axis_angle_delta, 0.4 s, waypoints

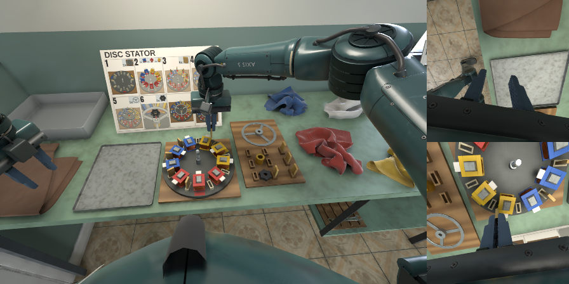R 558 -49 111, 0 0 -100, 1 100 0, 4. L 393 364 148, 1 0 -100, 93 -37 1, 41. Base. Camera 109 -8 508, 69 -7 -72, -11 -99 0

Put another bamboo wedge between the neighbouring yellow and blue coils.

right position: 1.2 4.8 -0.6; rotation: 0.61 -0.31 -0.73 0.7; gripper: 0.0
left position: 0.0 0.0 0.0
base: 0.0 0.0 0.0
